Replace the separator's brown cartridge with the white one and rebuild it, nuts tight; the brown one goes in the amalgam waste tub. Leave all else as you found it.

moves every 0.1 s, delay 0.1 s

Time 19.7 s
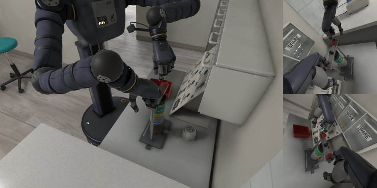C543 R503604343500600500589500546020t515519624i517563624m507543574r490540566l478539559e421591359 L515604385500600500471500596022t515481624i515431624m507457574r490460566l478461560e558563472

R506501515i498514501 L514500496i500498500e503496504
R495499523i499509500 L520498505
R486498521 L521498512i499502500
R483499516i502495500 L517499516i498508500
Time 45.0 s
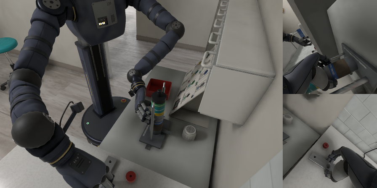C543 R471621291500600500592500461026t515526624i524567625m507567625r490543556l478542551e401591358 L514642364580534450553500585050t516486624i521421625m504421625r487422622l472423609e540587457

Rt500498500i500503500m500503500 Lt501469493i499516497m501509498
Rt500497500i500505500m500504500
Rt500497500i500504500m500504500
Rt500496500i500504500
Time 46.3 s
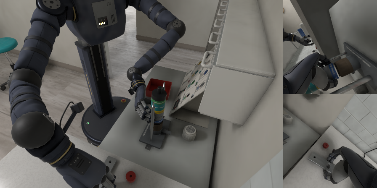C543 R471621291500600500592500461037t514521624i523573625m507573625r490542557l478541553e401591358 L514639364580534450553500585049t517486625i521422625m504422625r488423622l473424609e541585457

R502481507t500485501i500513501m500514501r500500502 L488487520500497500500e502496500
R505479519498500501500t500483500i500514500m500515500r500500501 L489492533500495500500e504500504
R509487532497500501500 L497497543500494499500e508505511
R512498543497500501500 L509500547500493499500e514507519
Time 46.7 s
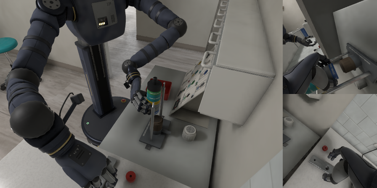C543 R472615294499600499592500461058t515511625i523584626m507584626r490540565l479539559e399591358 L509633373582535454549500587049t517486625i521422625m504422625r488423622l473424609e543584458

R513507548497500502500 L518502548500493500500e518512529
R513510549497500502500t500499500 L523504546500493500500t497469493m500508499l501502500e520516537
R513511549497500501500 L526504545500493500500e519511537
R514512549497500501500 L527503545500493499500e518503534
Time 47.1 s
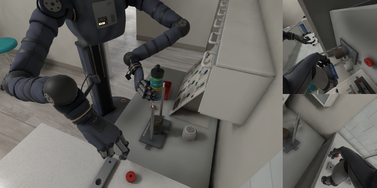C543 R477617314497600493592500461068t515506624i523588625m507588625r490540566l479539559e391596362 L515634394586535462540500591049t517486625i521422625m504422625r488423622l473424609e550588471

R514513548497500502500 L527503544500494499500e517499534
R514513548498500502500 L527504543500494500500e516497535
R516514547498500502500 L528504543500493500500e515496537
R517514547497500502500 L528504543500493500500
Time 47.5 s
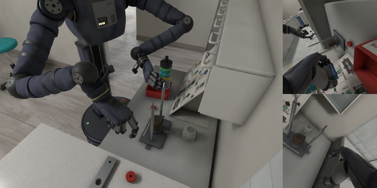C543 R483622336495599488592500461068t515505624i523588625m507588625r490540566l479539559e390603366 L527636414589534470532500595049t516486625i521422625m504422625r488423622l473424609e558588487

R519514546497499501500 L528504543500494500500e510501550
R523514543497499501500 L527503543500494499500e508499552
R530516537497500501500 L527503542500494499500e505494549
R537516529498500501500 L527503540500494500500e501494553
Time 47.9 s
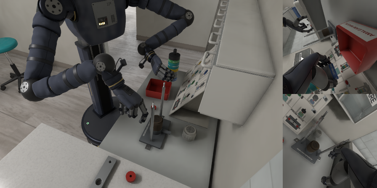C543 R491629356493598483592500461068t515505624i523588625m507588625r490540566l479539559e398610370 L539637434591534479523500597049t516486625i521422625m504422625r488423622l473424609e562587508

R539516518 L525503537501495500500
R538514507 L521502532500496500500
R533511499 L515502524500496500500t496469493l500502500
R524508495 L511501517500497499500
